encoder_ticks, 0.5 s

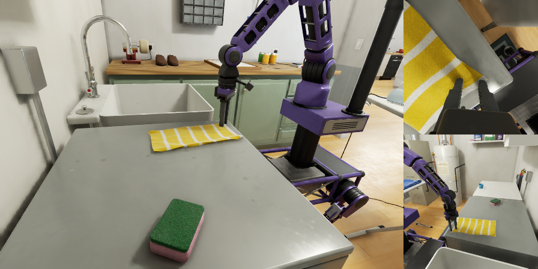R joints -20 29 -14 111 10 41 44, 470 70 14, 0 0 -100, -69 -73 0, 24. Torso joints 73. Camera 769 762 319, -27 -86 -44, -96 27 5
1817,2381,1889,3317,2163,2509,2545,24,73

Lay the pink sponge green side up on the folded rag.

1804,2348,1881,3294,2148,2568,2563,30,73
